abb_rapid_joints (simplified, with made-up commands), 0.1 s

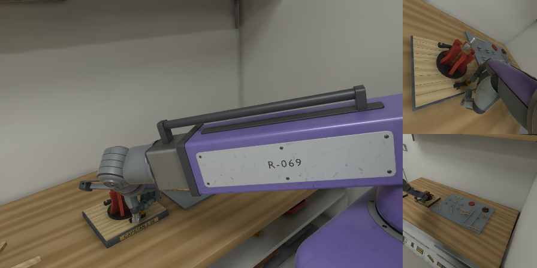R joints -33 78 48 -38 -72 86, 577 217 39, 0 0 -100, 74 -68 1, 6, tips 17 30 104, 18 65 104, 6 36 86, -9 31 77, -18 32 69. Torso joints 698. Base. Camera -27 439 498, 76 -54 -37, -60 -79 -7
MoveAbsJ [-32.9,78.1,48.0,-38.1,-71.7,85.9], v10, fine, tool0;
g_MoveTo 5.6;
Set_thumb [17.1,29.9,104.2];
Set_index [18.0,65.1,104.0];
Set_middle [6.3,36.0,86.1];
Set_ring [-8.8,31.4,77.3];
Set_little [-18.2,32.3,68.7];
Set_torso [698.5];
Set_base [0.0,0.0,0.0];

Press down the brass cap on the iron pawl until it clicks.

MoveAbsJ [-32.8,77.0,50.9,-38.1,-71.0,86.5], v150, fine, tool0;
g_MoveTo 5.4;
Set_thumb [17.0,30.1,104.2];
Set_index [17.7,65.6,104.9];
Set_middle [6.4,35.9,87.1];
Set_ring [-8.6,31.8,77.0];
Set_little [-18.1,32.7,71.1];
Set_base [0.1,-0.1,0.0];
